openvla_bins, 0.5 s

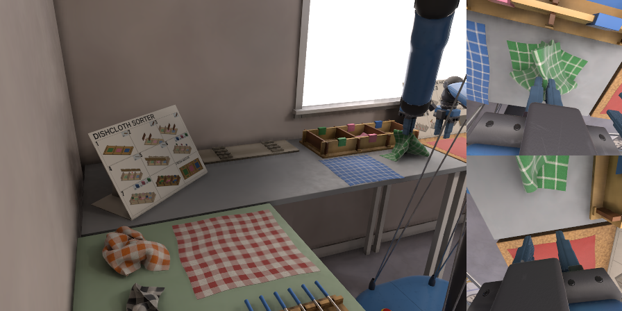R 946 -97 1649, -1 93 38, -34 -36 87, 40. L 774 -105 1613, 0 93 38, 94 -12 32, 10. Base. Camera 629, 0 -93 -38

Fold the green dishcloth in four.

128 128 128 128 128 128 109 103 104 129 128 128 128 1 128 128 128
